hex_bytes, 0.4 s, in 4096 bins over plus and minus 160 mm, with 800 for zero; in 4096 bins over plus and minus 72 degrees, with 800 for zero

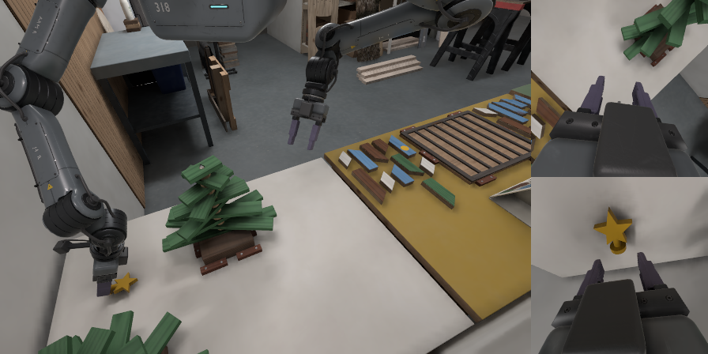R -473 625 266, -44 88 -19, 39 0 -92, 62. L 80 442 583, -28 82 -49, -87 0 49, 52. Base. Camera 696, -4 70 71, 100 6 0

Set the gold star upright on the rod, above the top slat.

8757F58B57F869C7F8568800800800800800800720800800800
